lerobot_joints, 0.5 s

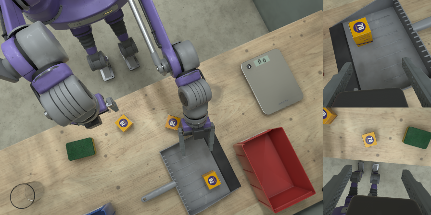R joints -11 32 49 -1 82 11, 523 -80 283, 0 0 -100, 0 -100 0, 80. L joints 0 32 93 12 43 -20, 727 140 109, 63 -15 -76, -25 -97 -2, 80. Torso joints 285. Camera 653 32 972, -12 7 -99, 41 91 1
{"right_j1.pos": -10.7, "right_j2.pos": 31.7, "right_j3.pos": 49.3, "right_j4.pos": -1.4, "right_j5.pos": 82.3, "right_j6.pos": 10.8, "right_grip.pos": 100, "left_j1.pos": -0.2, "left_j2.pos": 31.6, "left_j3.pos": 92.8, "left_j4.pos": 12.0, "left_j5.pos": 43.0, "left_j6.pos": -20.3, "left_grip.pos": 100, "t1.pos": 284.7}

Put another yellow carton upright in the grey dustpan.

{"right_j1.pos": -10.7, "right_j2.pos": 31.6, "right_j3.pos": 49.3, "right_j4.pos": -1.5, "right_j5.pos": 82.2, "right_j6.pos": 10.9, "right_grip.pos": 100, "left_j1.pos": 2.5, "left_j2.pos": 21.9, "left_j3.pos": 97.5, "left_j4.pos": 22.8, "left_j5.pos": 57.1, "left_j6.pos": -45.1, "left_grip.pos": 100, "t1.pos": 284.7}
